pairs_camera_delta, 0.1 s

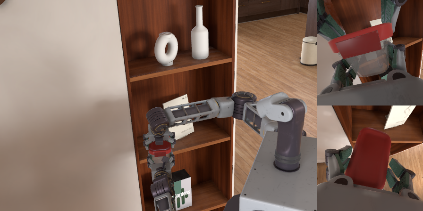R 4 166 1608, 4 48 88, 100 -7 0, 97. L 9 226 1624, -2 -44 90, 100 -9 -2, 78. Camera 1024, -7 -89 -44

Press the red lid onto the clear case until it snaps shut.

R: position x=+0 y=+7 z=+1 rotation rx=+2.0 ry=+0.0 rz=-0.3 grip=-11 | L: position x=+0 y=-1 z=+1 rotation rx=-0.1 ry=-0.2 rz=+0.0 grip=-11
